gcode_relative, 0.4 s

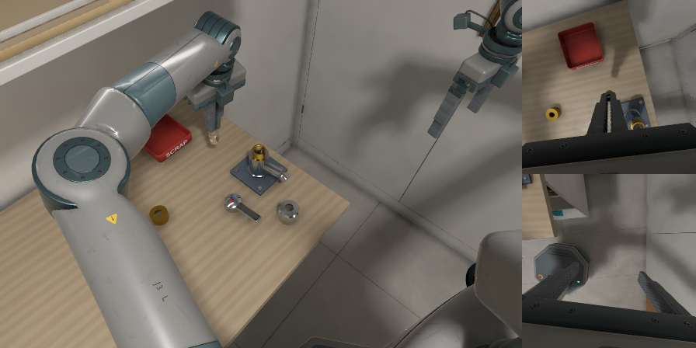R 376 -471 204, 0 0 -100, 0 -100 0, 128. L 709 -39 145, 19 2 -98, 11 -99 0, 7. Base. Camera 155 218 771, 48 -35 -81, -57 -82 2

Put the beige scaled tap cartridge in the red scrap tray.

T2 G91 G1 X70.3 Y51.0 Z-11.3 A0.0 B0.0 C-6.2 S0.2
